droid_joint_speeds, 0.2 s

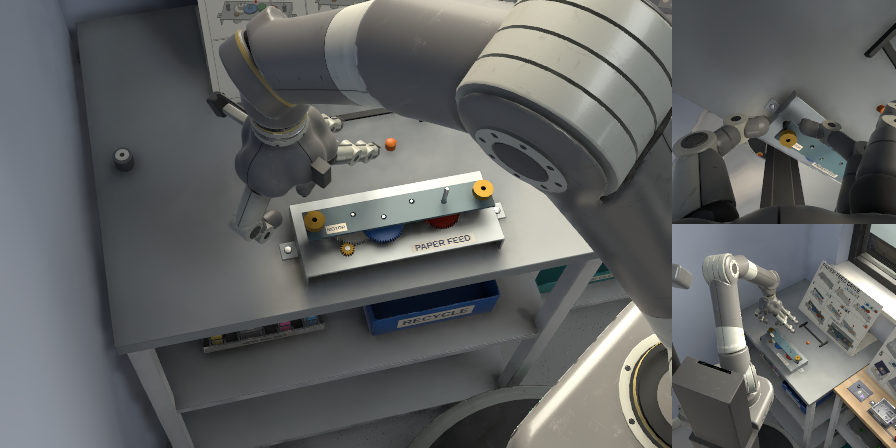R joints -39 32 -34 113 9 50 64, 541 81 77, -2 -4 -100, 8 -100 4, 35, tips 0 -30 158, 30 124 158, 0 28 160, -30 123 159. Torso joints 682. Base. Camera 144 446 1004, 32 -37 -87, -71 -70 4

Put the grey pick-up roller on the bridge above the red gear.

[0.01, 0.53, -0.15, -0.67, 0.23, 0.55, 0.85, 0.77, 0.000, 0.000, 0.000, 0.000, 0.000, 0.000, 0.000, 0.000, 0.000, 0.000, -0.007, 0.003, 0.000, 0.000, 0.000, 0.00]
